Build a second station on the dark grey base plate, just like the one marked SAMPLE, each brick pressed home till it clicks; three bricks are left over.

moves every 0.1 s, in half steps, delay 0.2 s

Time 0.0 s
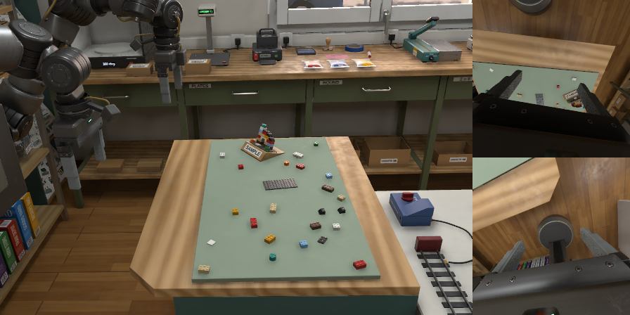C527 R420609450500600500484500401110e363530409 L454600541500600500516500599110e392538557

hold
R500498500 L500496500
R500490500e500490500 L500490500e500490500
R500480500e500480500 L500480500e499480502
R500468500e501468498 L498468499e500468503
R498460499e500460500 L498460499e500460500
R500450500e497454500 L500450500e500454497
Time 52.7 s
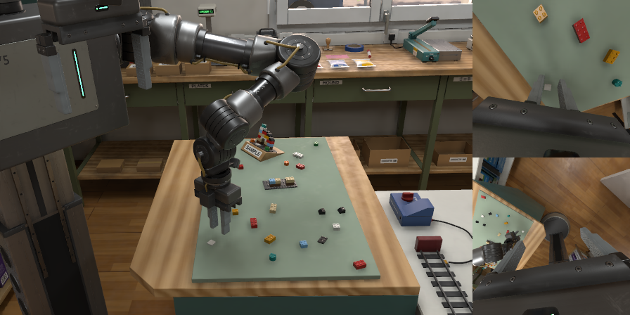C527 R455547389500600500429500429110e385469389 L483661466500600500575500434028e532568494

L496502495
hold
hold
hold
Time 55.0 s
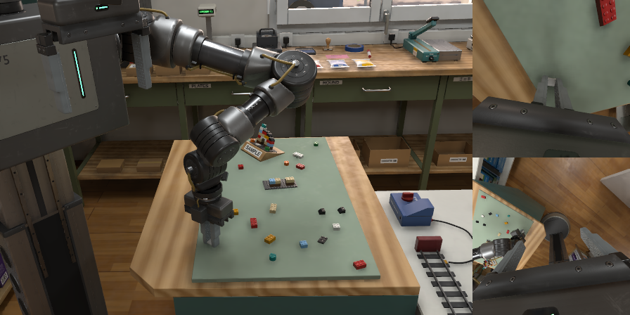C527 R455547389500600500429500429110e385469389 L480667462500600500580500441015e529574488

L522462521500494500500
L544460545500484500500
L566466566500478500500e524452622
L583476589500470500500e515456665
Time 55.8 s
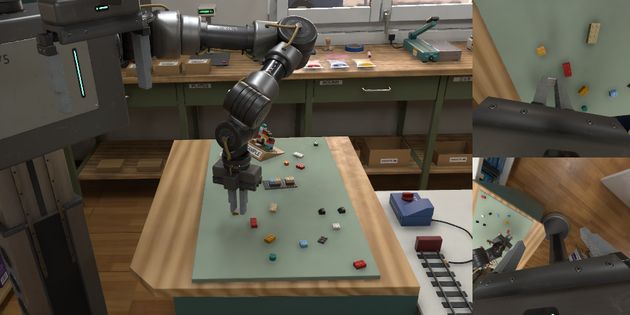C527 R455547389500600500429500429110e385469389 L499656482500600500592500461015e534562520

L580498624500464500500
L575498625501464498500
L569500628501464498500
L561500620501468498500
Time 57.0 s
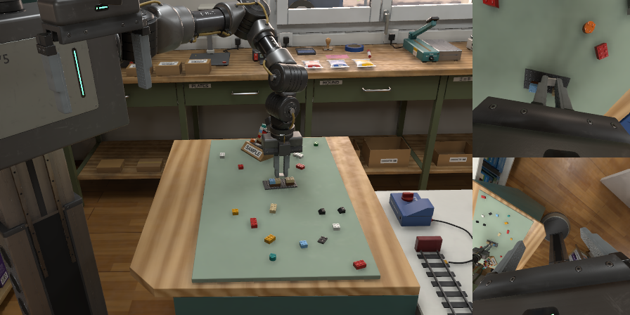C527 R455547389500600500429500429110e385469389 L529663532500600501600500509015e508555576

hold
hold
hold
hold
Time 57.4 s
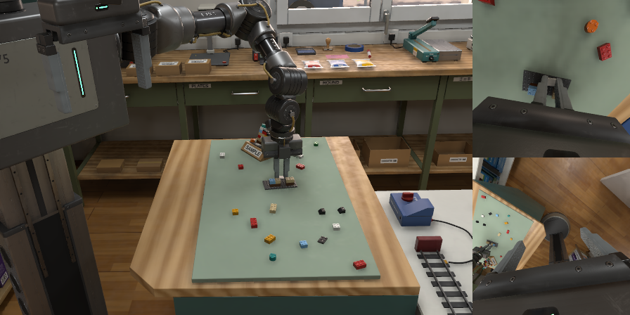C527 R455547389500600500429500429110e385469389 L529664532500600500600500509015e509555575

L500504500
L500506500
L500506500
L500504500500502500514
L500502500500502500505
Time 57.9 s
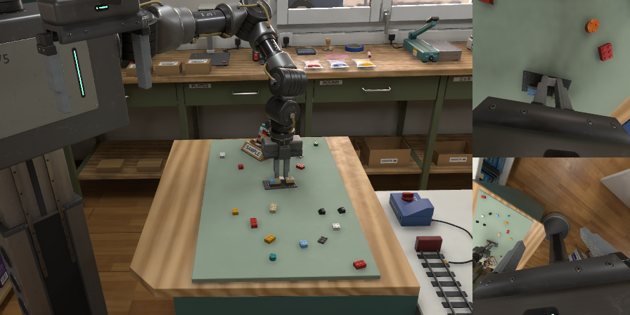C527 R455547389500600500429500429110e385469389 L529665532500600500600500509015e510555574

hold
hold
hold
hold
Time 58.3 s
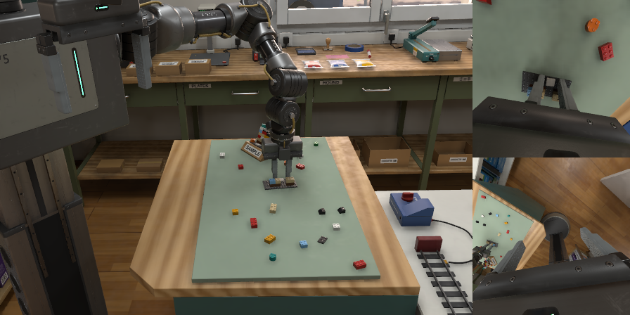C527 R455547389500600500429500429110e385469389 L529665532500600500600500508020e510556574

hold
L500496500
L500490500
L498488499
L498490499
L500492500
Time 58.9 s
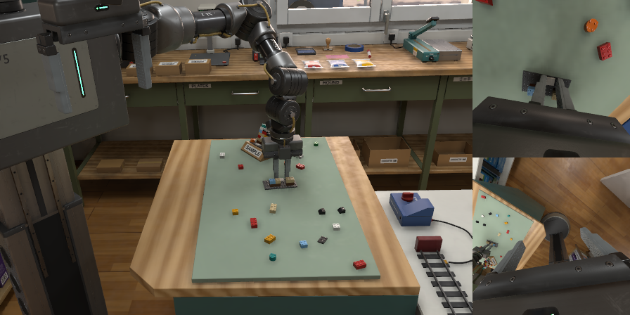C527 R455547389500600500429500429110e385469389 L529664532500600500600500508020e509555575

hold
hold
hold
hold
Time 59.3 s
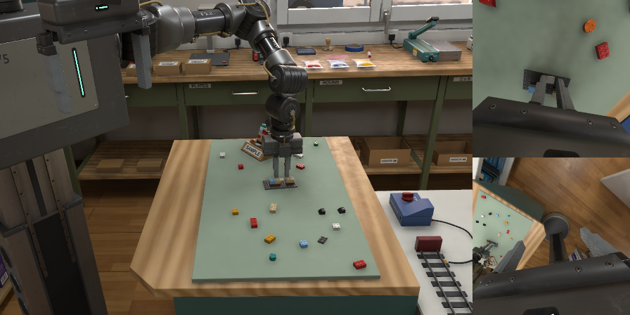C527 R455547389500600500429500429110e385469389 L529663532500600500600500508020e509555575

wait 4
L498500499500500500488
hold
hold
L500498500
L500502500
L498508499
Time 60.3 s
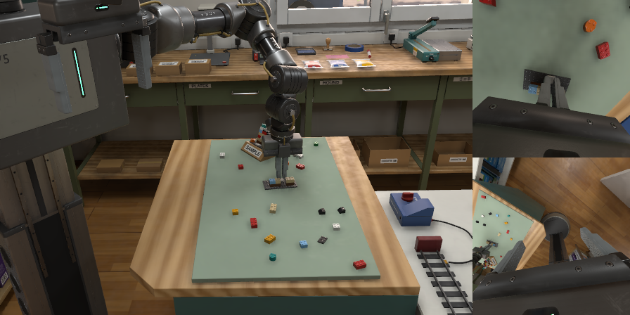C527 R455547389500600500429500429110e385469389 L529663532500600500600500508006e509555575

L497512498
L498510499
L501506498498504499500
L503506500498512499500
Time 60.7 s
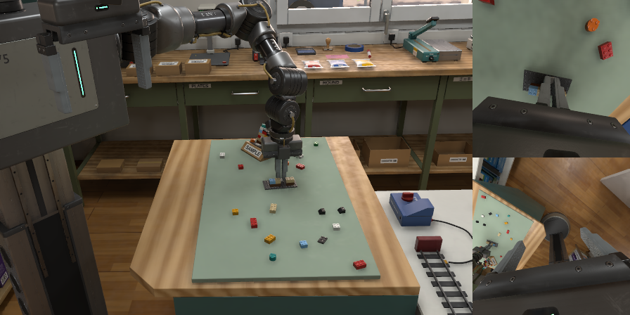C527 R455547389500600500429500429110e385469389 L529665532500600500600500508006e510555574

L503506502499514502500
L502504507
hold
L501504498
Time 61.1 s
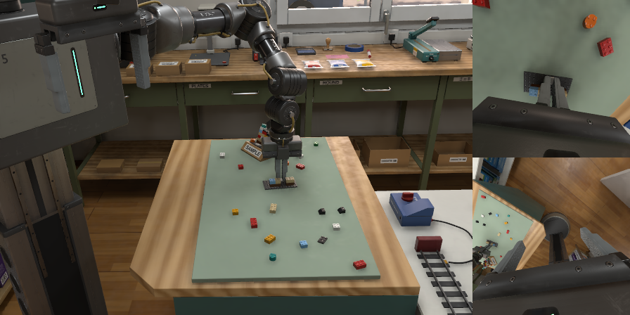C527 R454547389500600500429500429110e386469389 L529665532500600500600500502006e510555574

hold
L499502502
L498502503
L497502498
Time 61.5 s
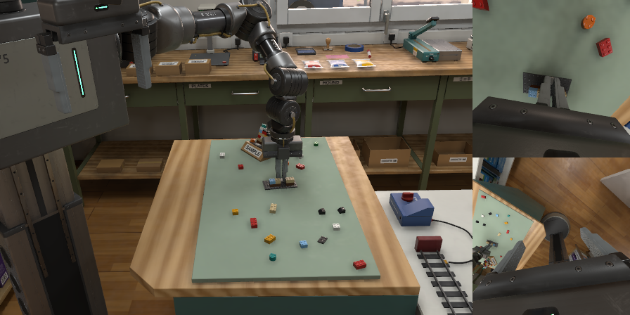C527 R455547389500600500429500429110e386469389 L529665532499600500600501501006e510555574

L498506496
L500510497
L500516500
L500522500502500501500
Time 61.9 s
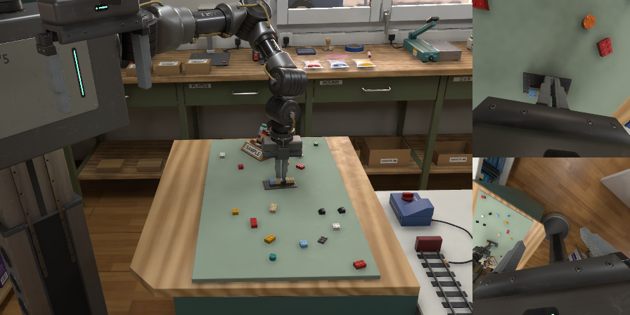C527 R455547389500600500429500429110e385469389 L529665532500600500600500501006e510555574

L500524500500500503500
L502524501498500503500
L502524501496500502500
hold
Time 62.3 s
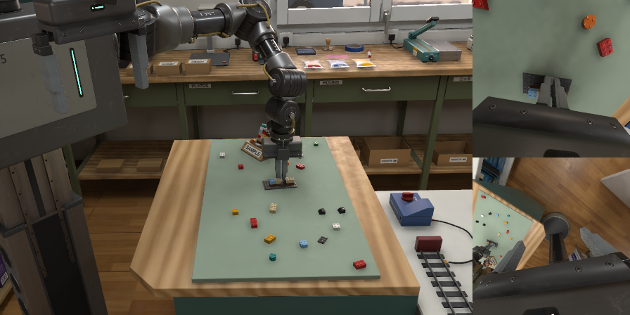C527 R454547389500600500429500429110e386469389 L529665532500600500600500501006e510556574

hold
L502524501499500502500
hold
L502522501
L500512500
L499500502502500501500
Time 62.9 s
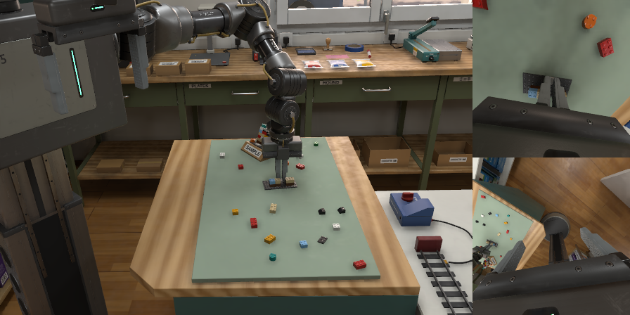C527 R454547389500600500429500429110e386469389 L529665532500600499600500501006e510555574

L499482502
L500466503501500498522
L502460511e475494524
L504468525500502500500e470498527
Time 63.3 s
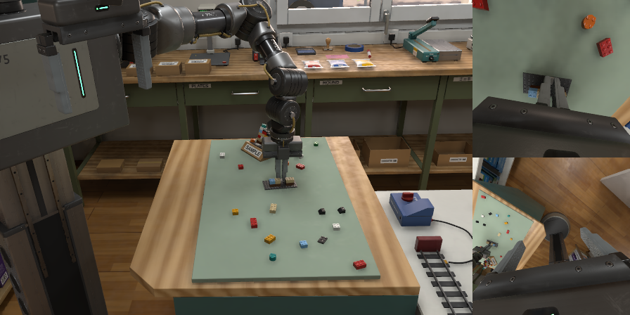C527 R455547389500600500429500429110e385469389 L529664532499600500600501501006e509555575

L513484557500504500500e461500533
L522496581500504500500
L526508599500504500500
L524512595500504500500
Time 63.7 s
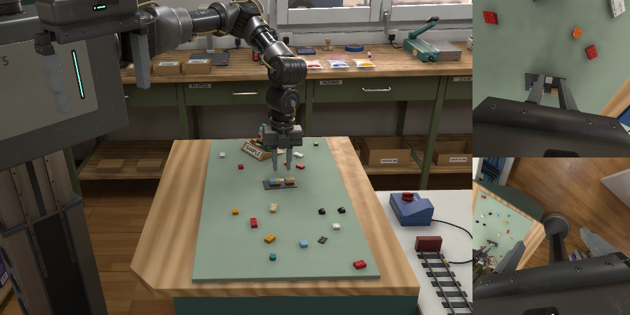C527 R454547389500600500429500429110e385469389 L530658537500600500600500500028e504555580

L518514573500504500500
L510512547
L506510522
L501506508
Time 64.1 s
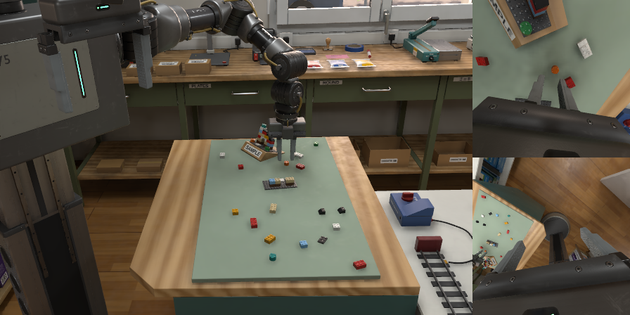C527 R455547389500600500429500429110e385469389 L535660555500600499600500497028e497553586

hold
hold
L500500500
hold
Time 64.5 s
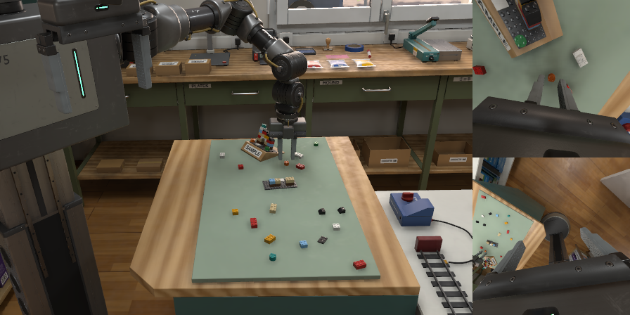C527 R455547389500600500429500429110e385469389 L536661558500600500600500497028e497553586

hold
hold
L500508500
L500516500
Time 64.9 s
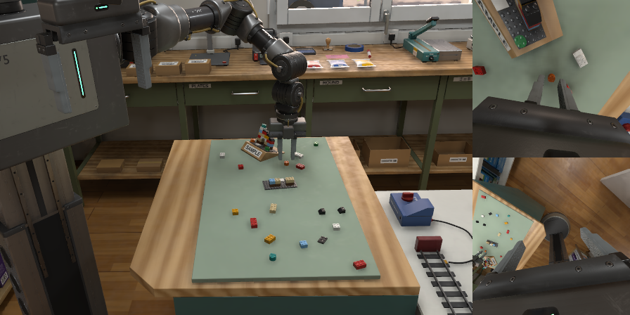C527 R455547389500600500429500429110e385469389 L536661558500600500600500497028e497553586

L500520500
L501518498
L500512500
L498506499500500500479
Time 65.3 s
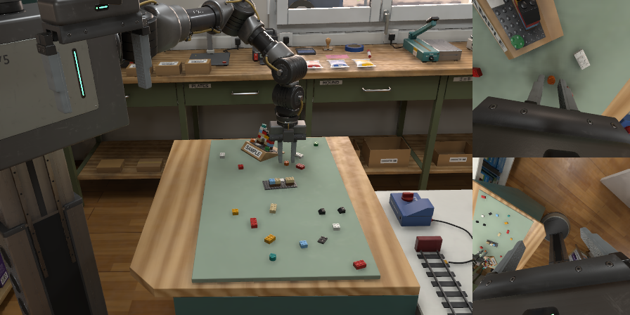C527 R455547389500600500429500429110e385469389 L536664558500600500600500497028e498554585

hold
hold
L500500500
L500498500
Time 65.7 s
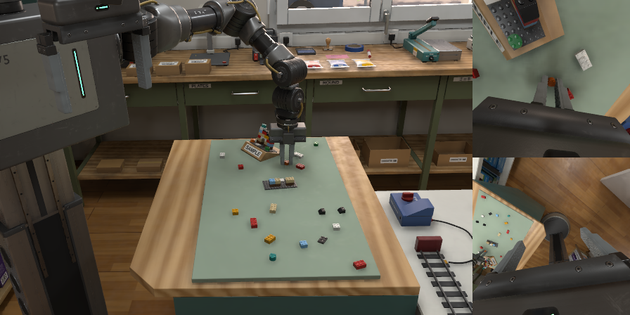C527 R455547389500600500429500429110e385469389 L536666558500600500600500497015e499554584

L500486497
L500472493501498498500
L499460477500496500500
L501458458500494500500
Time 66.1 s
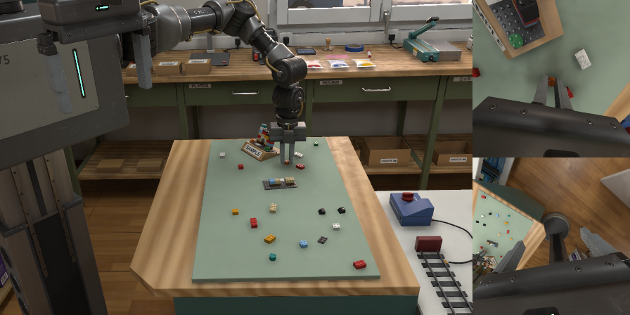C527 R455547389500600500429500429110e385469389 L536664557500600500600500497015e499554584

L504468431500492500500
L506484415500490500500
L506494408500490500500
L505500419502490501500
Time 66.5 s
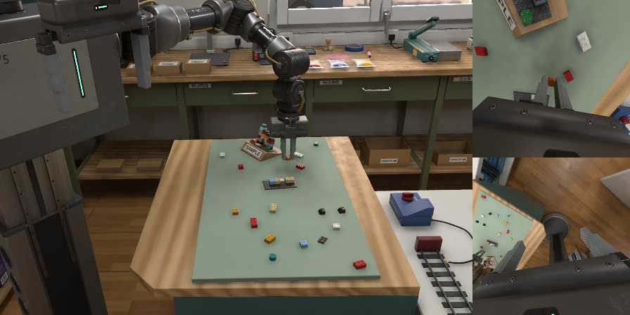C527 R455547389500600500429500429110e385469389 L536657546501600500600499503015e501553582

L504510441499492502500
L500522463
L499528484500498500500
L499530494
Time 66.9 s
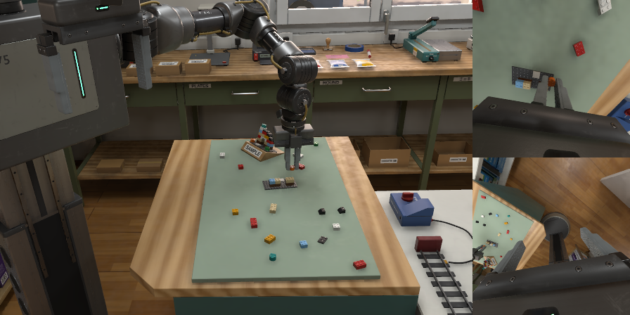C527 R455547389500600500429500429110e385469389 L537659533500600500600500508015e509555575

L500522500
L500514500
hold
hold
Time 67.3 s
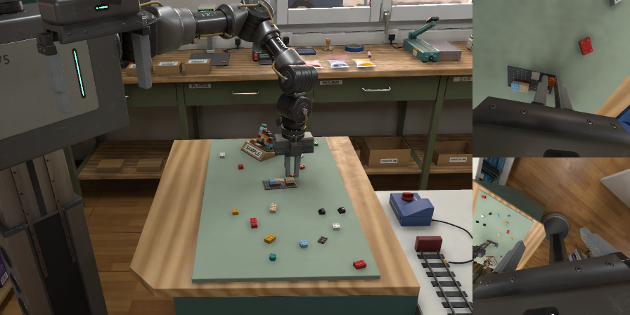C527 R455547389500600500429500429110e385469389 L537663533500600500600500508015e511556573

hold
hold
hold
L501506498
L501512498
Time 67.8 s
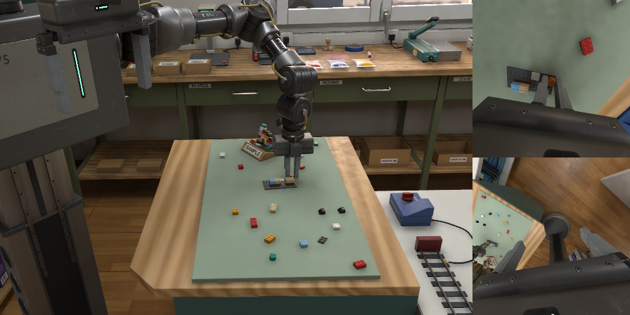C527 R455547389500600500429500429110e385469389 L537664532500600500600500508015e511556573

L500510503
L498502506
L499500502
L498500496
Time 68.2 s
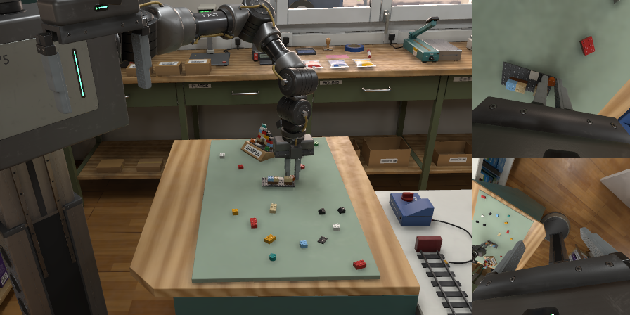C527 R455547389500600500429500429110e385469389 L537665532500600500600500508015e512556572

L497500498
L496500505
L496500502
L499502494
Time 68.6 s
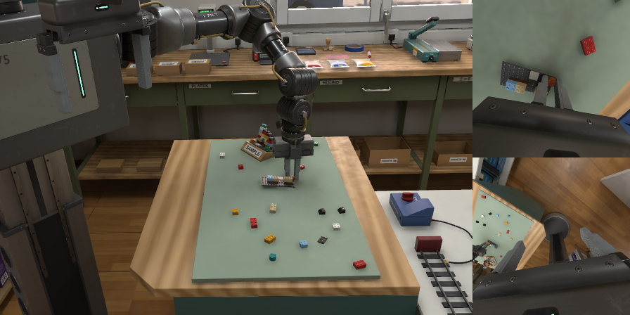C527 R455547389500600500429500429110e385469389 L537665532500600500600500508015e512556572

L501506496
L503510500499500502500
L502518504
L502522504502500501500
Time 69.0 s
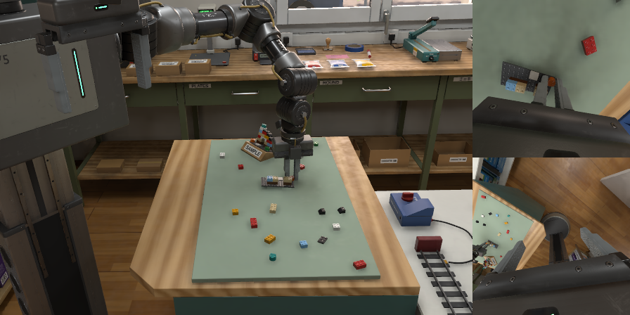C527 R455547389500600500429500429110e385469389 L537665532500600500600500508015e512556572

L502524504500500500500
L502524504499500502500
L502524504498500503500
L502524504499500502500
